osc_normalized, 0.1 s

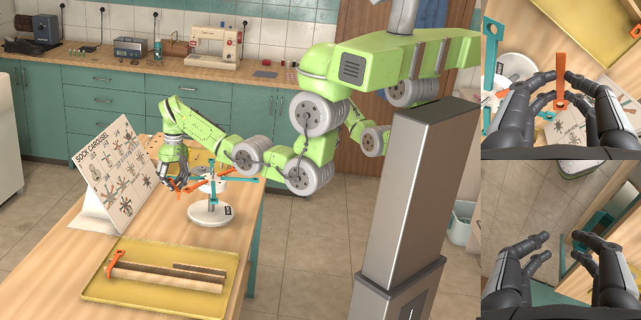R 448 -300 1053, 0 0 -100, 26 97 0, 34, tips 18 -25 146, 18 25 146, -18 25 146, -18 -24 147. L 546 305 1045, -2 0 -100, 22 97 0, 7, tips 18 11 145, 18 -12 146, -18 -12 146, -18 11 145. Base. Camera -637 1083 1809, 67 -60 -43, -64 -76 7

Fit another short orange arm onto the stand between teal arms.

[0.000, 0.000, 0.000, 0.000, 0.000, 0.000, 0.46, 0.000, 0.000, 0.000, 0.000, 0.000, 0.000, 0.000, 0.000, 0.000, 0.000, 0.000, 0.000, 0.085, -0.130, 0.025, 0.000, -0.004, 0.081, 1.00, 0.000, 0.000, 0.000, 0.000, 0.000, 0.000, 0.000, 0.000, 0.000, 0.000, 0.000, 0.000, 0.000, 0.000, 0.000]
